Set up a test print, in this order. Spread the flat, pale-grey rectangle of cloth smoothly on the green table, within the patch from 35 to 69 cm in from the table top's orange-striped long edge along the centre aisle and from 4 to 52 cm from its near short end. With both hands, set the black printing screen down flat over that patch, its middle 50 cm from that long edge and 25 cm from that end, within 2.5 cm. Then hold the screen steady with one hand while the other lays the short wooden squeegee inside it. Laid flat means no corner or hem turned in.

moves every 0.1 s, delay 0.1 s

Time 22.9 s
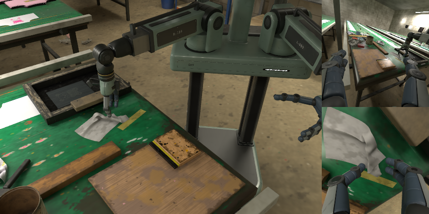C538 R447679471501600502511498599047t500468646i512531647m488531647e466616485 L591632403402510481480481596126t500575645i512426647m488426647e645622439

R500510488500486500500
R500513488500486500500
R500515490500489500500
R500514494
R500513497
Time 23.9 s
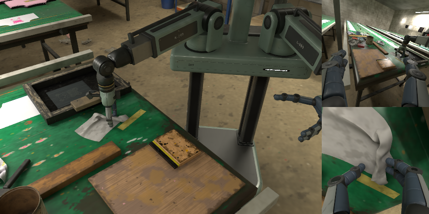C538 R447688467500600502493498600047t500467645i512531647m488532647e466623481 L591632403402510481480481596126t500575645i512426647m488426647e645622439

hold
Rt500494500i500506500m500506500
R500503501501500500500t500479500i500521500m500521500
Rt500463498i500537498m500537498
R501502501t500456496i500545495m500541496
R501503501500501500500t500464493i500538492m500537492
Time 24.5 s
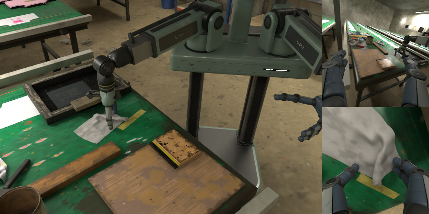C538 R446688467500600502493498600109t500437645i512564646m488564646e466623481 L591632403402510481480481596126t500575645i512426647m488426647e645622439

Rt500477493i500514497m500510499
R501500501500502500500t500492497i500494502m500494502
R501499502t500507504i500487505m500488504
R501499502501502500500t500514506
R501499502m500496501
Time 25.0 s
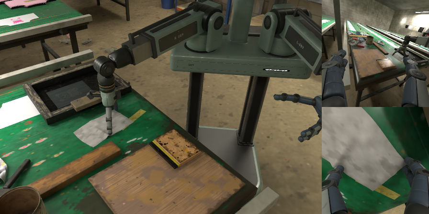C538 R447688468500600501495499600126t500421642i512571645m488570646e466623482 L591632403402510481479481596126t500575645i512426647m488426647e645622439

Rt500507503i500497501m500497501
R501500502500502500500t500510504i500494502m500494502
Rt500515505i500491503m500490503
R501501503t500517505i500489503m500489503
R501501503501502500500i500492501m500492501
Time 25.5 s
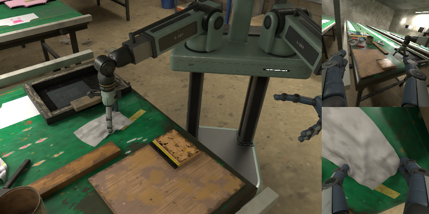C538 R447688468500600501497499600115t500431646i512563648m488562648e467623482 L591632403402510481480481596126t500575645i512426647m488426647e645622439

Rt500510502i500495500m500495500
R501503502t500508501i500498500m500498500
R501503502501502500500t500506500i500500499m500500499
R501503503t500504500m500501499
R501503503501502500500t500503500i500501499
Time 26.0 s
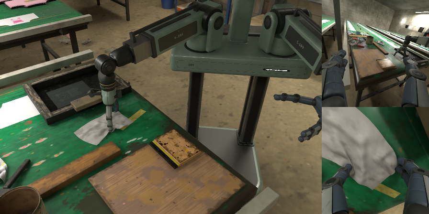C538 R447688469500600501499499600105t500436646i512558648m488557648e467623483 L591632403402510481480481596126t500575645i512426647m488426647e645622439

R501502503t500503500i500500499
R501502503501502500500t500504500m500501499
hold
R501502503501502500500t500504500m500500499
hold
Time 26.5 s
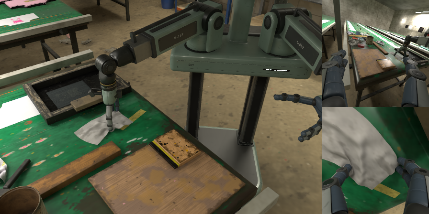C538 R448688469500600501501499600106t500435645i512558647m488557647e467623484 L591632403402510481480481596126t500575645i512426647m488426647e645622439

R501501502501502500500
R501501502
hold
hold
R500501501
hold
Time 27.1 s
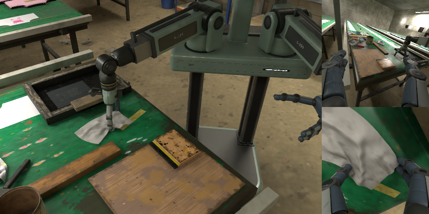C538 R448688470500600501503499600104t500436645i512558647m488557647e468623484 L591632403402510481480481596126t500575645i512426647m488426647e645622439

hold
R500499501t500508501i500497500m500497501
R500497501t500513502i500493501m500493501
R499492500t500518502i500489501m500489501
R498487499t500515501i500490500m500490500
R496481497500499500500t500511500i500492500m500492500
R494477494500497500500t500508499i500493499m500493499
R491478491500494500500t500492499i500506499m500507499
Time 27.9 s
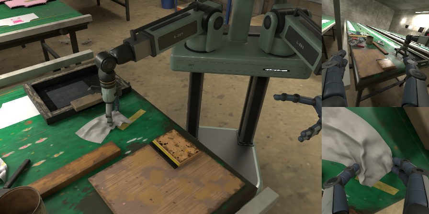C538 R447685470500600501502499600074t500454647i512546648m488545647e467620484 L591632403402510481480481596126t500575645i512426647m488426647e645622439

R489480488500491500500t500490499
R490486488500489501500
hold
hold
hold
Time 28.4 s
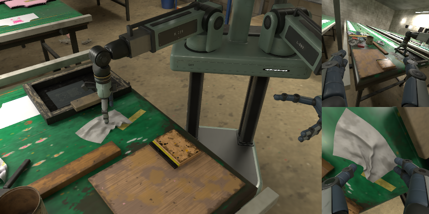C538 R444678466499600501491499600088t500447646i512551647m488552646e464615480 L591632403402510481479481596126t500575645i512426647m488426647e645622439

hold
R499499499500498500500t500502500i500499500m500499500
R498500497500496500500
R496500493500491500500t500501500
R494501490500487500500
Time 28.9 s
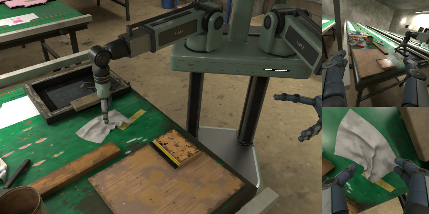C538 R443678465499600501488499599086t500449646i512551647m488551646e464615480 L591632403402510481479481596126t500575645i512426647m488426647e645622439

R492501487500483500500
R490501485500480500500
R489501484500478500500
R489501484500477500500
R489502484500477500500
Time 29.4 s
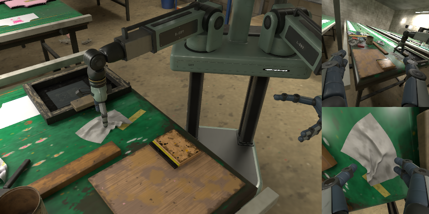C538 R439678459498600501460499592086t500448646i512551647m488551646e459615474 L591632403402510481479481596126t500575645i512426647m488426647e645622439

R489502483500477500500
R489501483500477500500
R489501483500477500500
R489501483500477500500
R489501483500477500500
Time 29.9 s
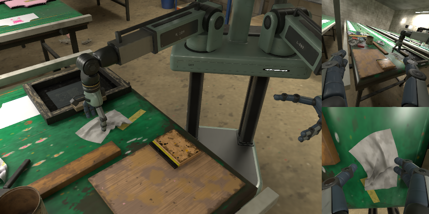C538 R435679453498600501435498576086t500448646i512551647m488551646e456616469 L591632403402510481479481596126t500575645i512426647m488426647e645622439

R489501483500477500500
R489502484500478500500
R489502484500478500500
R490504485500479500500
R491507487500482500500
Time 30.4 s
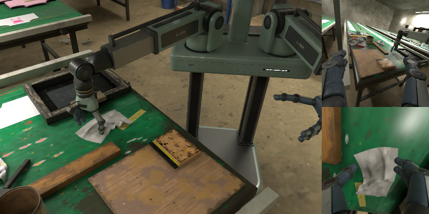C538 R431680446499600500415499552086t500448646i512551647m488551646e451617462 L591632403402510481479481596126t500575645i512426647m488426647e645622439

R493510489500486500500
R495513493500491500500
R498515496500495500500
R499514498
R500511499500499500500
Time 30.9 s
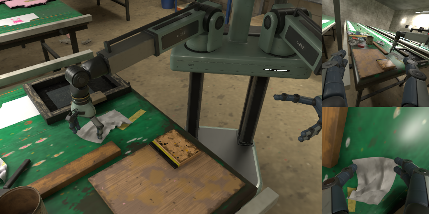C538 R428685442499600500407499537086t500448646i512551647m488551646e448621458 L591632403402510481479481596126t500575645i512426647m488426647e645622439

R500507500
R500504500
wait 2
R500501500t500496500i500503500m500503500
Rt500495500
R500502500t500495500
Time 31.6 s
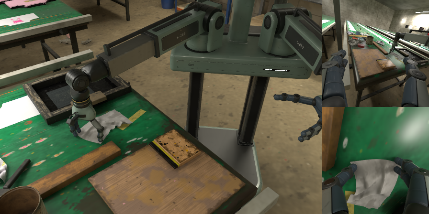C538 R428688442499600500407499537086t500448646i512551647m488551646e447623458 L591632403402510481480481596126t500575645i512426647m488426647e645622439

R500503499501502501500t500495500
R497503497501507501500
R493503495501513501500m500502500
R489503493500518501500m500501500
R485503492500521501500
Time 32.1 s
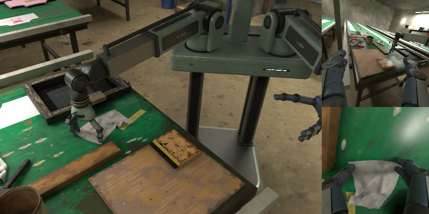C538 R427688442499600501409499542094t500443645i512554647m488553646e446624457 L591632403402510481480481596126t500575645i512426647m488426647e645622439

R484503492500523501500
R483503492500522501500t500501500
R483503492500519501500t500502500m500503501
R482503492500515501500t500503500
R481503492t500504500m500504500
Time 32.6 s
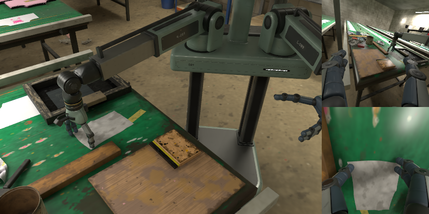C538 R422688439499600501425499566095t500441645i512554647m488552646e441624454 L591632403402510481480481596126t500575645i512426647m488426647e645622439

R481503492500505500500m500504500
R481503492t500503501
R481503492t500503501
R484502493t500503501
R487501494
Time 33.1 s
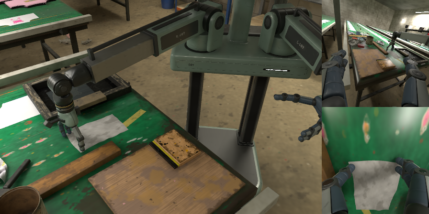C538 R414688435500600501430499572094t500444645i512554647m488555647e433624450 L591632403402510481480481596126t500575645i512426647m488426647e645622439

R492495496t500503501
R497489499m500501500
R504483504500500501500t500502500
R512479509499500502500t500499500m500499500
R520480514m500498500
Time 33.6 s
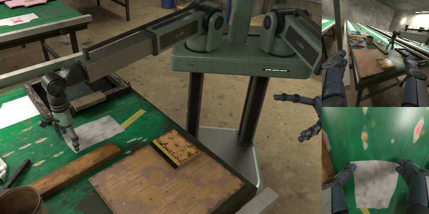C538 R413685435499600501430499572091t500447646i512554647m488556647e433620451 L591632403402510481480481596126t500575645i512426647m488426647e645622439

R526482518498500503500
R529483521498500503500
R531484523498500503500
R531484523498500503500
R531484523498500503500
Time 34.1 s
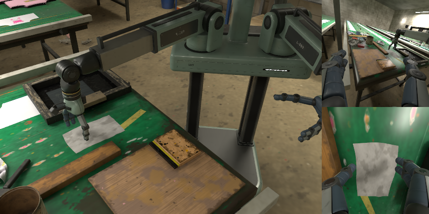C538 R422678442496600498430498572092t500445646i512554647m488555647e443616458 L591632403402510481480481596126t500575645i512426647m488426647e645622439

R531484523498500503500
R530485522498500502500
R526487519498500502500
R520490515
R512493509
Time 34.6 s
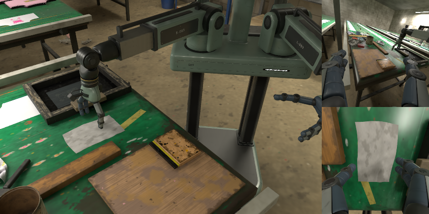C538 R434672451491599495431498572092t500445646i512554647m488555647e460610471 L591632403402510481480481596126t500575645i512426647m488426647e645622439

hold
R502498501
hold
hold
R494496502499501500500t500511500i500488500m500488500 L493499501502502498500t500488500i500512500m500512500
R486492506498501501500 L483499501504504496500
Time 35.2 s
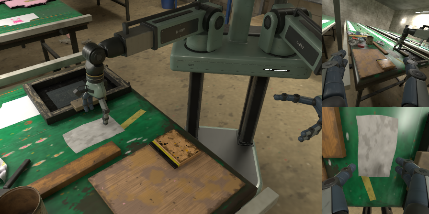C538 R436671453491599495431498572088t500447646i512551647m488552647e461609472 L591632403402510481480481596126t500572646i512429647m488429647e645622439

R472484511497501501500t500510499i500488500m500489500 L466498503507508492500t500489500i500511500m500511500
R459477517495502501500t500505499i500489500m500489500 L451498505510511489500t500493499i500510499m500510499
R447468524494502502500t500503500i500495500m500495500 L435498509513514484500t500494500i500511500m500511500
R439462530492503502500t500504500i500495500m500495500 L424497513515515481500t500494500i500511500m500511500
R435459536492503503500t500504500m500497500 L417497517515515478500t500494500i500512500m500512500
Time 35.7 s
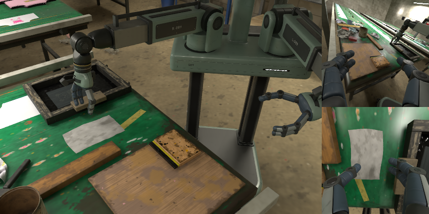C538 R420661460489599488433502574062t500458646i512537647m488538647e447602480 L571632406404528499490469595093t500558646i512448647m488448647e628614431

R435457540492503504500t500505500m500497500 L415497520514513476500t500493500i500512500m500512500
R438456543493502505500t500501500m500499500 L415497524512511475500t500492500i500512500m500512500
R441455547493502505500t500506499i500495499m500495499 L416496527510510475500t500491500i500505500m500505500
R444453550494502506500t500502500i500498500m500498500 L417496531507508475500t500491500i500505500m500505500
R447453552494502506500t500507499i500496499m500495499 L419496534504506476500t500491500i500504500m500504500
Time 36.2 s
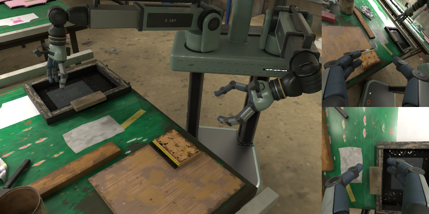C538 R394644477483596478435506576052t500464645i512533646m488534646e427589498 L536632415420556521493456589068t500546646i512461647m488461647e593599426

R450453555494502507500t500499500i500502500m500501500 L420494538502504477500t500491500i500503500m500503500
R453452557495502507500m500502500 L422492541500502478500t500498500i500505500m500505500
R457452560495502508500 L424487544498500479500t500490498i500510498m500510498
R460451561496502508500 L427483546496498481500t500496499i500503499m500503499
R464451563496502508500 L431477549494497484500t500499500i500497500m500497500
